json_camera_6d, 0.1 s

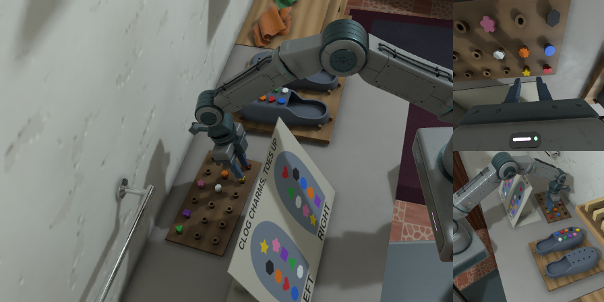R 40 46 1522, 35 67 65, 35 -74 57, 32. Base. Camera 1272, -8 -63 -77
{"arm": {"position": [0.040, 0.046, 1.522], "rotation": [-0.868, -0.025, 0.496, 0.349, -0.741, 0.574], "gripper": 0.032}, "base": [0.000, 0.000, 0.000]}

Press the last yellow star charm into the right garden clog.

{"arm": {"position": [0.039, 0.051, 1.520], "rotation": [-0.869, -0.024, 0.495, 0.348, -0.739, 0.576], "gripper": 0.032}, "base": [0.000, 0.000, 0.000]}
